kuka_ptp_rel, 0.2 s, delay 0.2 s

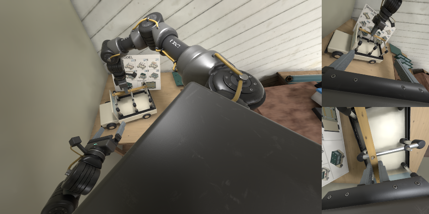R joints 90 30 -114 74 -67 6 78, 596 -308 205, 0 0 -100, -85 53 0, 17. L joints 21 19 -57 134 -21 -57 -114, 386 -68 317, 52 -77 -38, -68 -64 36, 110. Torso joints 928. Base. Head -52 57. Camera 93 -55 790, 33 -42 -84, -79 -62 0

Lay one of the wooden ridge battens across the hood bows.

R: PTP_REL {A1 0.35, A2 0.18, A3 0.13, A4 0.44, A5 -0.32, A6 0.03, A7 0.19}
R: GRIP(29.8)
L: PTP_REL {A1 -0.11, A2 -0.01, A3 0.02, A4 0.06, A5 0.07, A6 -0.04, A7 -0.15}
